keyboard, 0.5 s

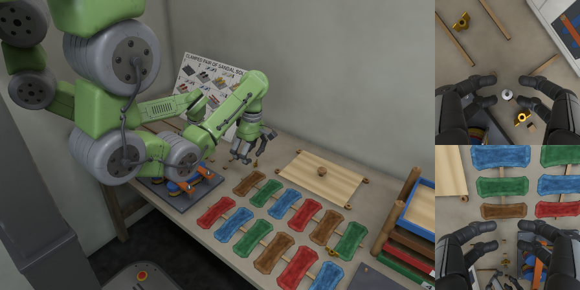R 95 586 734, 0 100 0, -67 0 -74, 30, tips 18 -23 131, 18 23 131, -18 23 131, -18 -23 131. L -97 681 943, -6 94 34, 98 0 18, 31, tips 19 23 131, 18 -23 130, -18 -23 130, -18 23 131. Base. Camera 709, -1 59 81, 100 1 0

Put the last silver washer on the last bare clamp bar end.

L> d1 f15 w1 x5 thumb 0 -1 0 index 0 2 -1 middle 0 2 -1 ring 0 -2 0
